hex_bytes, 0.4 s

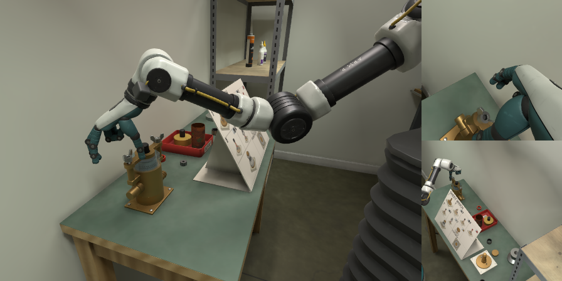R -215 260 483, 1 100 0, -99 1 -11, 88, tips 15 -5 124, 24 98 125, 6 98 125, -10 40 66, -21 39 59. Base. Camera 434, 0 41 91, 100 -1 0

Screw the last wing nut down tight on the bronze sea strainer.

88A8A77FD800800800172800800800800800800800800800800800800800800800800800800
